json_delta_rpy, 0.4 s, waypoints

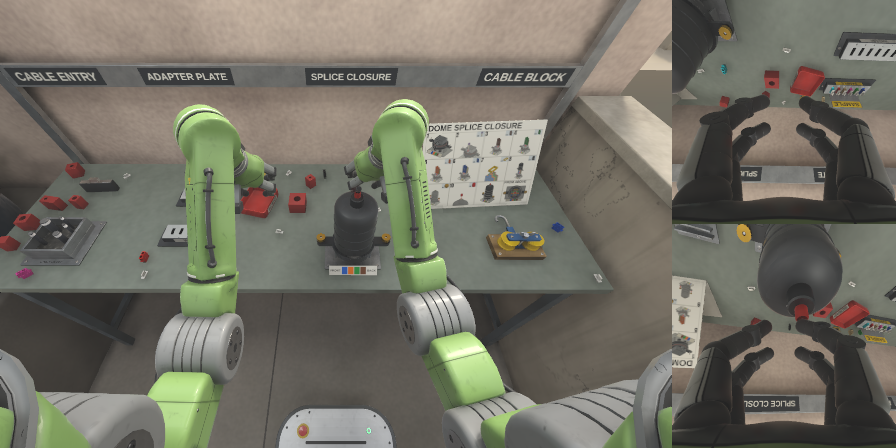R 624 -73 1115, 47 12 -87, -25 97 0, 25, tips 18 -20 146, 18 21 146, -18 20 146, -18 -21 146. L 587 190 1132, 50 0 -87, 0 100 0, 32, tips 18 24 147, 18 -24 147, -18 -24 147, -18 24 147. Base. Head 0 52. Camera 109 0 1600, 61 0 -79, 0 -100 0

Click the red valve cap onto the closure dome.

{"right": {"position": {"x": -0.6, "y": 0.4, "z": -13.6}, "rotation": {"roll": -0.1, "pitch": 0.1, "yaw": 0.0}, "thumb": {"thumb_x": 0.0, "thumb_y": -0.5, "thumb_z": -0.1}, "index": {"index_x": 0.0, "index_y": 0.6, "index_z": 0.2}, "middle": {"middle_x": 0.0, "middle_y": -0.3, "middle_z": -0.1}, "ring": {"ring_x": 0.0, "ring_y": 0.7, "ring_z": -0.1}}, "left": {"position": {"x": -0.4, "y": 0.3, "z": 0.2}, "thumb": {"thumb_x": 0.0, "thumb_y": 0.1, "thumb_z": 0.0}, "index": {"index_x": 0.0, "index_y": -0.1, "index_z": -0.1}, "middle": {"middle_x": 0.0, "middle_y": 0.8, "middle_z": -0.1}, "ring": {"ring_x": 0.0, "ring_y": -0.8, "ring_z": -0.1}}, "base": {"forward": -0.1, "left": 0.1, "turn_left": 0.0}}
